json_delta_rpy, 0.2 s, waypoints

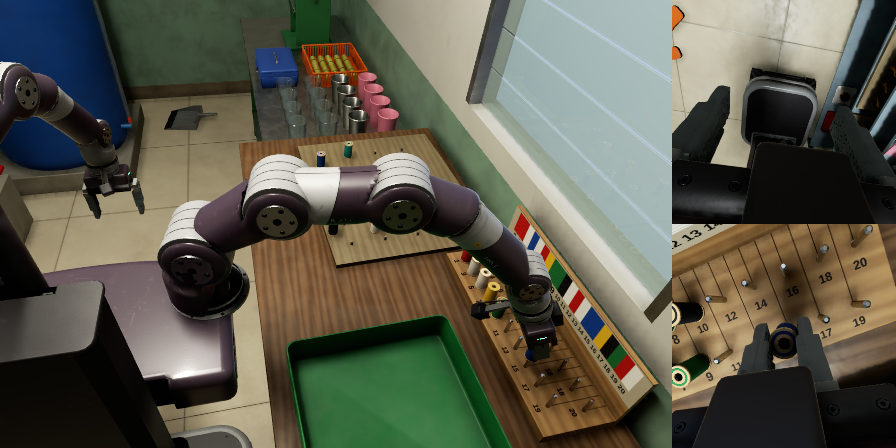R -72 -777 103, -8 -40 -91, -98 20 0, 24. L 514 51 55, 0 0 -100, 0 -100 0, 94. Base. Camera -461 -263 862, 71 -18 -68, -21 -98 5

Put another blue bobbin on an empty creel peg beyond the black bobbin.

{"right": {"position": {"x": 0.2, "y": 0.1, "z": -15.9}, "rotation": {"roll": -0.1, "pitch": 0.0, "yaw": 0.0}, "grip": 0.22}, "left": {"position": {"x": 0.0, "y": -0.3, "z": 0.0}}}
